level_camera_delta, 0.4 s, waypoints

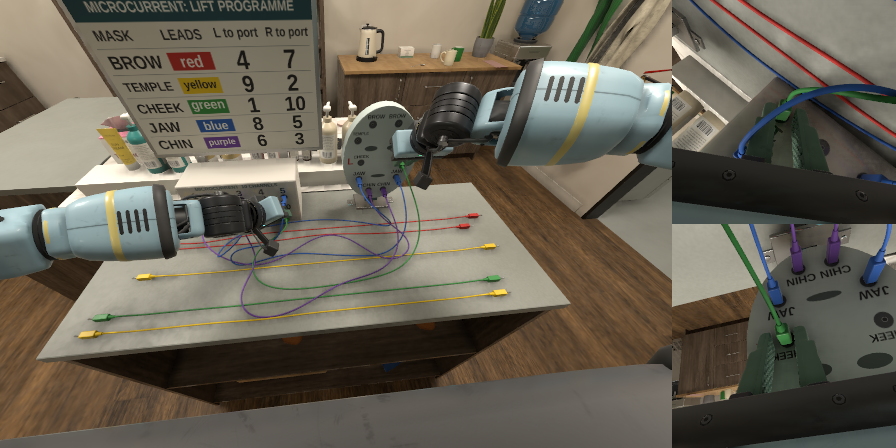R 164 307 500, -7 76 64, -99 0 -10, 21. L -141 435 437, 31 67 68, -87 49 -9, 17. Base. Camera 485, 0 73 68, 100 0 0

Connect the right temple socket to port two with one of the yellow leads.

R508474467500513499500 L485472465496487504500
